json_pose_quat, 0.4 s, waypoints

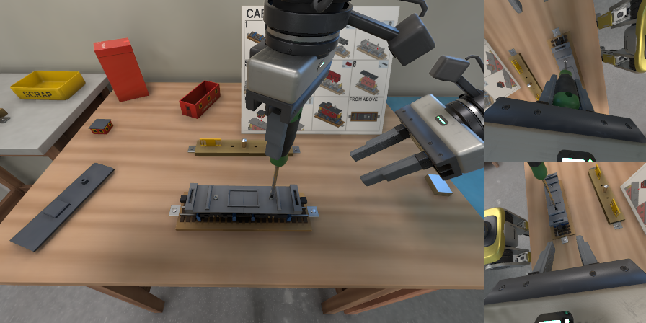R 339 -202 132, 3 71 -71, 100 -5 0, 43. L 327 -53 199, 1 0 -100, -84 55 -1, 32. Base. Head 0 48. Camera 119 0 388, 67 0 -74, 0 -100 0
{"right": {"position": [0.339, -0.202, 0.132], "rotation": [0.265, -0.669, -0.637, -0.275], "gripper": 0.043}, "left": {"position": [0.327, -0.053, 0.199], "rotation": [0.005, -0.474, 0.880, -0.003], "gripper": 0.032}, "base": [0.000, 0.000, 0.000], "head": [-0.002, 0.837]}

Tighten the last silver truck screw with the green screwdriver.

{"right": {"position": [0.340, -0.201, 0.132]}, "left": {"position": [0.327, -0.054, 0.195], "rotation": [0.002, -0.008, 1.000, 0.001], "gripper": 0.022}}
